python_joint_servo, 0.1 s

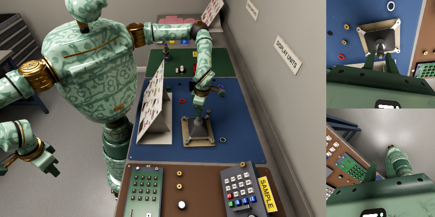R joints 92 83 -83 126 -126 116 -103, 340 -371 252, 0 0 -100, -95 -31 0, 25. L joints 98 51 -106 102 117 -91 103, 464 269 170, 1 0 -100, 44 -90 0, 30. Torso joints 418. Base. Camera 841 -263 848, -55 44 -71, 67 74 -5
right.servo_j([1.602, 1.446, -1.448, 2.204, -2.193, 2.018, -1.801])
right.gripper.move(0.025)
left.servo_j([1.710, 0.893, -1.854, 1.780, 2.038, -1.593, 1.805])
left.gripper.move(0.030)
torso.move(0.418)
base.move(0.000, 0.000, 0.000)

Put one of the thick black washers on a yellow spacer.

right.servo_j([1.601, 1.446, -1.448, 2.207, -2.194, 2.017, -1.797])
left.servo_j([1.785, 0.950, -1.863, 1.821, 2.114, -1.660, 1.823])
torso.move(0.419)
